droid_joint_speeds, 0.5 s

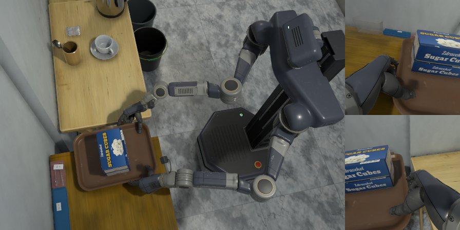R joints -45 89 101 59 -53 -40 0, 728 30 86, 24 62 -75, 93 -37 -1, 57, tips 20 -1 125, 11 100 124, 6 43 68, -10 41 60, -21 40 55. L joints 46 87 -96 63 90 -30 56, 721 248 84, 27 -61 -75, -91 -42 2, 56, tips 21 -2 126, 10 -102 123, 6 -44 67, -10 -42 59, -21 -41 54. Torso joints 447. Camera 787 602 1487, -17 -39 -90, -97 22 9

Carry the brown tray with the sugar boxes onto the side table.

[0.12, -0.12, -0.13, -0.79, -0.72, 0.32, 1.04, 0.41, -0.002, -0.006, 0.000, 0.000, 0.007, 0.000, 0.000, 0.000, 0.005, 0.001, -0.003, 0.005, 0.001, -0.003, 0.005, -0.02, -0.20, 0.39, -0.62, 0.53, -0.29, -1.07, 0.43, -0.001, 0.002, 0.001, 0.000, 0.000, 0.001, 0.000, 0.000, 0.002, 0.000, 0.001, 0.003, 0.000, 0.000, 0.002, -0.010]
